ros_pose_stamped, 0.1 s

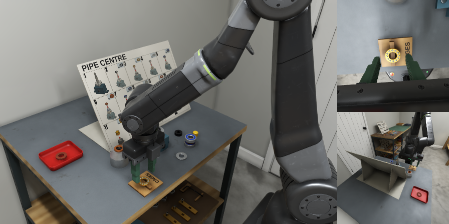R 432 150 50, 0 0 -100, 1 -100 0, 49. Base. Camera 12 556 598, 56 -65 -51, -74 -67 5
pose: {position: {x: 0.4324, y: 0.1505, z: 0.0497}, orientation: {x: 1.000, y: 0.005, z: 0.002, w: 0.001}}
gripper: {position: 0.0488}
base: {forward: 0.0000, left: 0.0000, turn_left: 0.000}

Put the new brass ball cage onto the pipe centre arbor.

pose: {position: {x: 0.4325, y: 0.1505, z: 0.0320}, orientation: {x: 1.000, y: 0.005, z: 0.001, w: 0.002}}
base: {forward: -0.0001, left: -0.0002, turn_left: 0.000}
